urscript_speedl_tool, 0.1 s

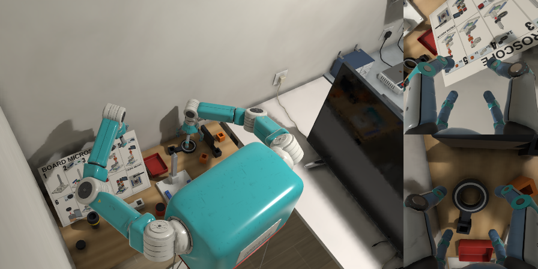R 60 1570 1194, -1 100 0, -19 0 -98, 94, tips 0 -54 123, 54 0 123, 0 53 123, -53 0 123. L -251 1326 993, -10 97 24, -70 10 -70, 67, tips 0 40 123, 40 0 123, 0 -40 123, -40 0 123. Base. Camera 2414, 6 79 61, 100 -8 0

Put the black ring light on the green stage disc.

speedl(in_tool([-0.002, -0.002, 0.027, 0.00, 0.00, 0.00]), a=5) # right
rq_move(65) # right
set_thumb([0.000, 0.000, 0.000]) # right
set_index([0.000, 0.000, 0.000]) # right
set_middle([0.000, 0.000, 0.000]) # right
set_ring([0.000, 0.000, 0.000]) # right
speedl(in_tool([0.000, 0.000, 0.000, 0.00, 0.00, 0.00]), a=5) # left
rq_move(119) # left
set_thumb([0.000, 0.000, 0.000]) # left
set_index([0.000, 0.000, 0.000]) # left
set_middle([0.000, 0.000, 0.000]) # left
set_ring([0.000, 0.000, 0.000]) # left
set_base([0.000, 0.000, 0.00])
